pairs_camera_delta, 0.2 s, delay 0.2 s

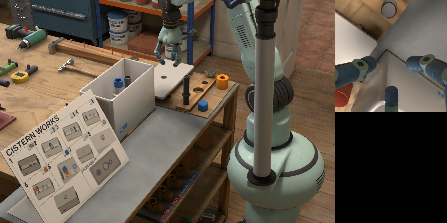R 11 -203 2000, 0 84 55, -34 51 -79, 41, tips 0 -28 146, 25 14 147, -24 15 147. Base. Camera 1162, -1 -84 -55

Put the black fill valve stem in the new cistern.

position x=+61 y=+29 z=+35 rotation rx=+0.4 ry=+1.6 rz=+0.4 grip=+1 thumb thumb_x=+0 thumb_y=-1 thumb_z=+0 index index_x=+0 index_y=+0 index_z=+0 middle middle_x=+0 middle_y=+0 middle_z=+0 | base forward=+0 left=+0 turn_left=+0.0
